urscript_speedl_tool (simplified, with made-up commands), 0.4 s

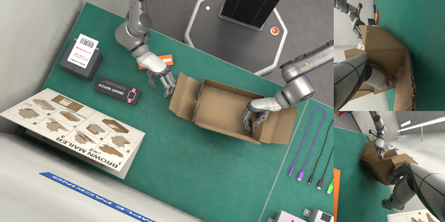R -23 1337 269, 9 72 -69, 79 -47 -39, 55, tips 13 15 134, 25 87 135, 6 87 135, -11 87 131. L 311 1390 133, -22 61 -76, 96 -1 -28, 0, tips 18 -45 133, 23 -59 135, 5 -57 134, -12 -55 130. Base. Camera 1414, 0 99 14, 100 0 0

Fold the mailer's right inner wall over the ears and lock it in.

right: speedl(in_tool([0.028, 0.156, 0.000, -0.24, 0.03, 0.09]), a=5)
right: rq_move(118)
right: set_thumb([0.000, 0.000, 0.000])
right: set_index([0.000, 0.000, 0.000])
right: set_middle([0.002, -0.001, 0.000])
right: set_ring([0.000, 0.000, 0.000])
left: speedl(in_tool([0.000, 0.000, 0.000, 0.00, 0.00, 0.00]), a=5)
left: rq_move(255)
left: set_thumb([0.000, 0.000, 0.000])
left: set_index([0.000, 0.000, 0.000])
left: set_middle([0.000, 0.000, 0.000])
left: set_ring([0.000, 0.000, 0.000])
set_base([0.000, 0.000, 0.000])
